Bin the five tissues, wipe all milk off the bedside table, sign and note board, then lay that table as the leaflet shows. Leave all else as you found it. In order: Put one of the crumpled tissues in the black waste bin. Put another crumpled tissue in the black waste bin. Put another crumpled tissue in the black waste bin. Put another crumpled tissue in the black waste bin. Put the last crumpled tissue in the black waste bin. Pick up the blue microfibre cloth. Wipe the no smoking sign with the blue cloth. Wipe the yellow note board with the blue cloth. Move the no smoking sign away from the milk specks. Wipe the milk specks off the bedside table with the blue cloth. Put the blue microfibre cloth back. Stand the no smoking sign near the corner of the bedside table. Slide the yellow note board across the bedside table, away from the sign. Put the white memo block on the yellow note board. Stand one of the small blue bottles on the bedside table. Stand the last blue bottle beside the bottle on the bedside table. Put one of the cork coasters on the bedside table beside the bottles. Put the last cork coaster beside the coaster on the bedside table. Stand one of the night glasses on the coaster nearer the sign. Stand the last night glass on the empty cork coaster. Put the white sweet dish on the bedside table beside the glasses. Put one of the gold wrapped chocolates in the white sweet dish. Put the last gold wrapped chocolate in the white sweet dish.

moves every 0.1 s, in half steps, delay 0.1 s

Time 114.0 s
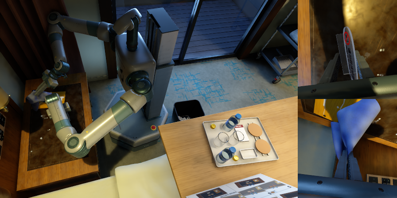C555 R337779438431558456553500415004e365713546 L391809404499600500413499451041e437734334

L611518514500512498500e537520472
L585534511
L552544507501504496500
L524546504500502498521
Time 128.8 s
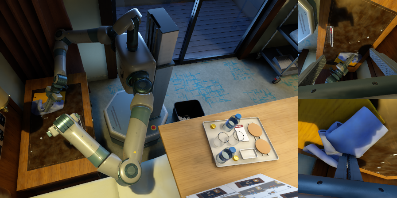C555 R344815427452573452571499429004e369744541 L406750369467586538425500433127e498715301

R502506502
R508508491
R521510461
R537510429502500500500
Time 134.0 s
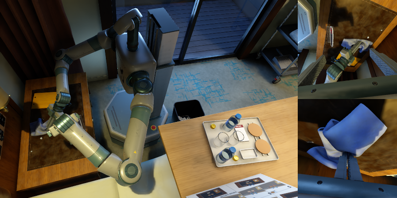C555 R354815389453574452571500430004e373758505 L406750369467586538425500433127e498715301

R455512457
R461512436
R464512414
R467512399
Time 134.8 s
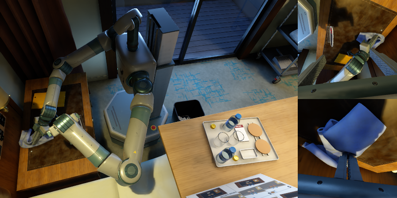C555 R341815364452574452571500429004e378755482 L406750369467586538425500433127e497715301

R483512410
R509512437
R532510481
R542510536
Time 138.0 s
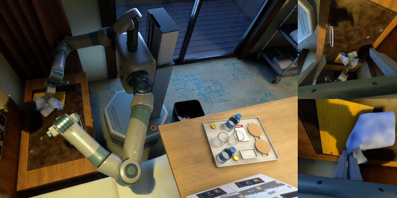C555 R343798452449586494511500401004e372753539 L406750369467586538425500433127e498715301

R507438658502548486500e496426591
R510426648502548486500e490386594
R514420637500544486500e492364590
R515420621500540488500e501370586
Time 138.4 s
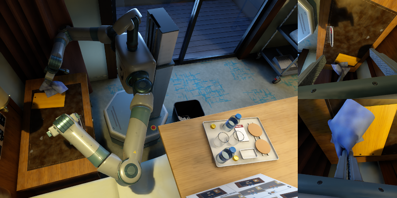C555 R345787477456589508484501401004e372737556 L406750369467586538425500433127e498715301

R515434596500532490500e508392570
R512450571499524492500e511428551
R507470540
R503486519
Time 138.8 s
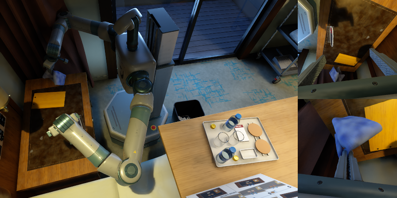C555 R348778491462591514469501405004e374722567 L406750369467586538425500433127e498714301

hold
R502498502500502500500
R502498500
hold
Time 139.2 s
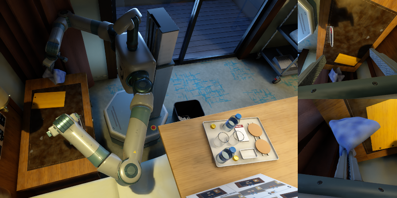C555 R348777492462592514468502405004e374722567 L406751369467586538425500433127e498714301

hold
hold
hold
hold
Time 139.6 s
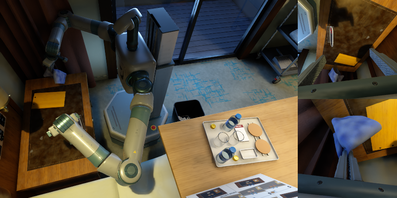C555 R348777492462592514468502405004e374722567 L406750369467586538425500433127e498714301

hold
R501500496500498500500
R499506473501488504500
R494514444501474508500
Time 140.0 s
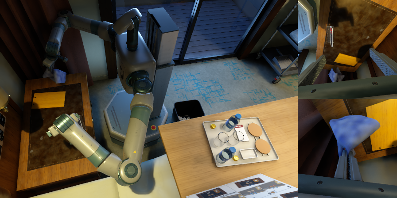C555 R347778490462591513470502405004e373722566 L406750369467586538425500433127e498714301

R490524407502458513500
R487530380501444516500
R486534359498436520500e477524425
R488538352496432522500e481528434
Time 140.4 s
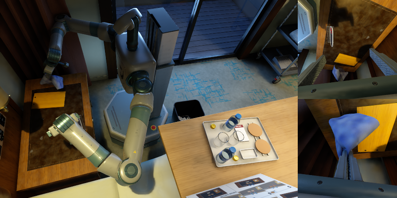C555 R345783472452588502498502400004e369726555 L406751369467586538425500433127e498714301

R488538348494430521500e486530441
R491538346492430521500e490532443
R493536346489428518500e494530452
R495538347487430518500e496530455
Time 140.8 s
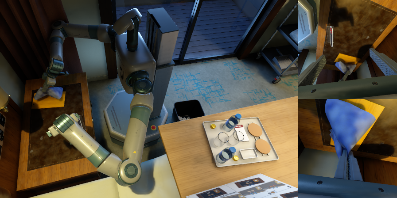C555 R342789449446582482533501406004e367730546 L406750369467586538425500433127e498714301

R495544355487432516500
R497556369487440516500
R498574406490456510500
R500590445493472507500
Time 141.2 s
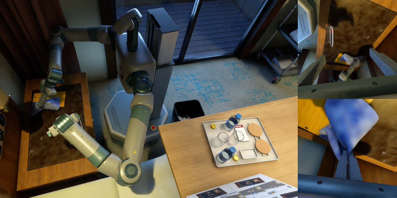C555 R341800423451575455568501426004e366738537 L406751369467586538425500433127e498715301

R500588478e516558493
R501574494e513544496
R502546500
hold
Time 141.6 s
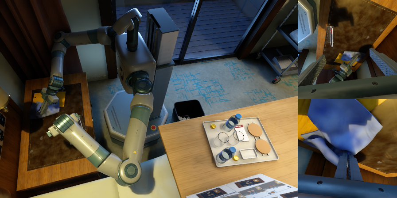C555 R340813420453573452572500430004e369746535 L406750369467586538425500433127e498715301

hold
hold
hold
hold
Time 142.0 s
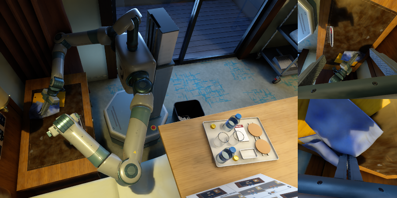C555 R340814420453573451572500430004e369746535 L406750369467586538425500433127e498715301

R500498502
R499498504
hold
R500500502
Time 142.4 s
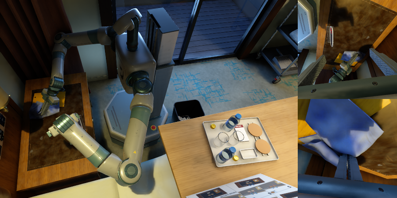C555 R340814420453573452572500430004e369746536 L406751369467586538425500433127e498715301

hold
hold
hold
hold
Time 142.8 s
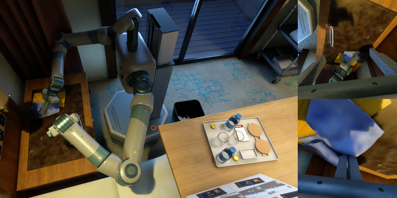C555 R340814420453573452572500430004e369746536 L406751369467586538425500433127e498715301

hold
R500504502
R501508494
R507510471498498500500
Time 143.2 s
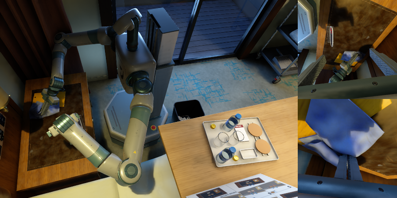C555 R340814420453573451572500430004e369747536 L406750369467586538425500433127e498715301

R511510447
R517510430
R520510424
R525510425
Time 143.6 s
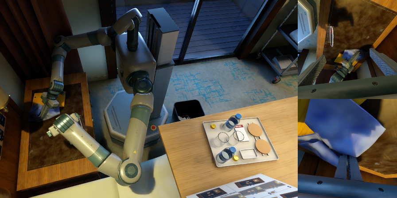C555 R342815410452573451572500431004e369749526 L406750369467586538425500433127e498715301

R529510428
R533512429
R533512431
R535510431
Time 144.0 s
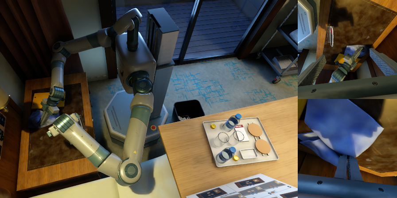C555 R346815398452573451572500431004e370752514 L406750369467586538425500433127e498715301

R535510431
R537512429
R531512428
R514512423
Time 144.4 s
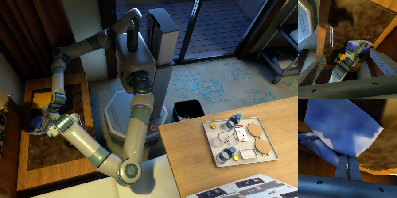C555 R350815387452573451572500431004e371754505 L406750369467586538425500433127e498715301

R494512420
R478512417
R472512416
R470512416
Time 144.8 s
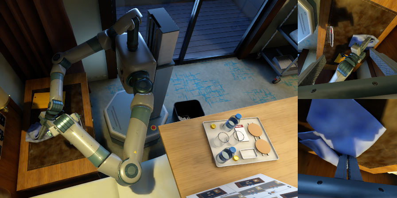C555 R347815372453573451572500431004e375754489 L406750369467586538425500433127e498715301

R470510416
R470510416
R470510416
R470510417
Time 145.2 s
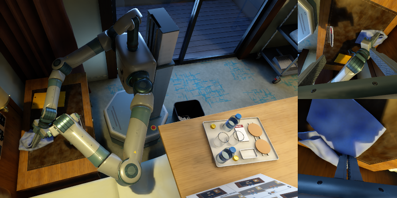C555 R342815357453573451572500431004e380752475 L406750369467586538425500433127e498715301

R477510435
R497510485
R516510537
R527512576
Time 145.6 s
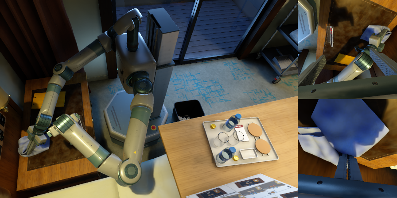C555 R340815352452572450572500431004e382751469 L406751369467586538425500433127e497715301

R533512591
R532514595
R534514595
R534516595
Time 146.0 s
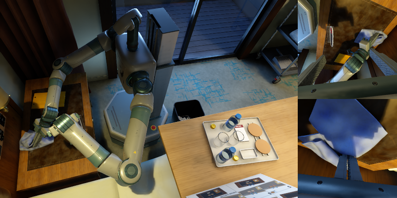C555 R345815366452572449572499431004e377755485 L406750369467586538425500433127e498715301

R534516595
R534516595
R531516587
R521516563
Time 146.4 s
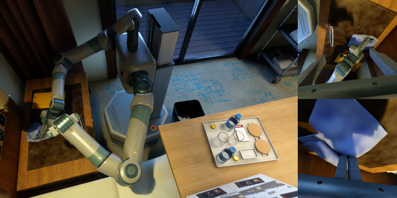C555 R351815381452572449572499431004e374759499 L406750369467586538425500433127e498715301

hold
hold
hold
hold
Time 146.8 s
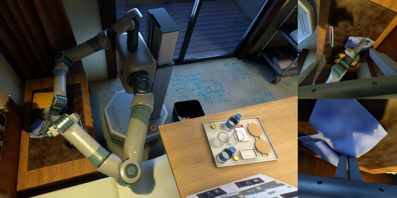C555 R352815384452572449572499431004e374759502 L406750369467586538425500433127e498715301

R501482504502500498500
R501462506
R499424506502500498500
R496396509502502498500e474438499
